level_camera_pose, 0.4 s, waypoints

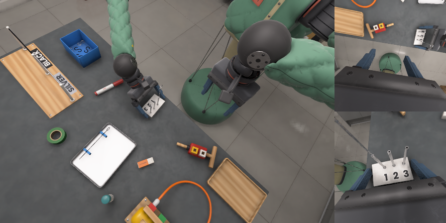R 36 699 334, 57 71 -41, -58 0 -81, 110. L 202 435 234, -3 100 -4, -67 1 74, 79. Camera 715, 12 91 40, 99 -13 0
R509675334557571459442500419110 L551609308497600496433501574079

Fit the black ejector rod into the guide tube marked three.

R509675334557571459442500419090 L529620307493599492429501571062
